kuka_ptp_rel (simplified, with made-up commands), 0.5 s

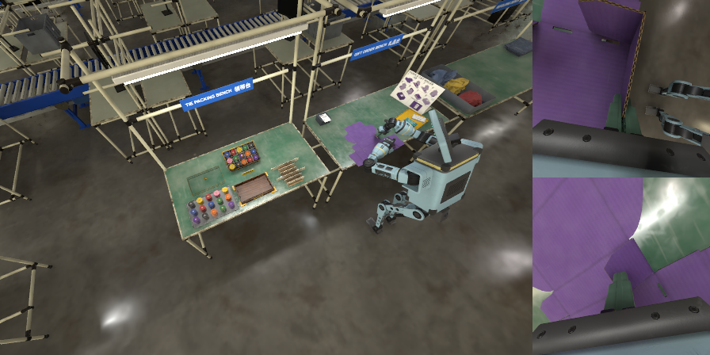R joints 87 8 -50 65 44 -91 60, 650 -74 860, 22 10 -97, -32 -93 -17, 0. L joints 86 22 -74 102 69 -77 -15, 454 -14 839, 2 -38 -93, -100 -1 -1, 3. Torso joints 416. Base. Camera -235 1539 2548, 48 -20 -85, -43 -90 -4

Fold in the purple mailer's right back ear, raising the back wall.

R: PTP_REL {A1 0.63, A2 0.19, A3 -0.27, A4 -0.35, A5 1.02, A6 -0.02, A7 -3.90}
L: GRIP(0.2)
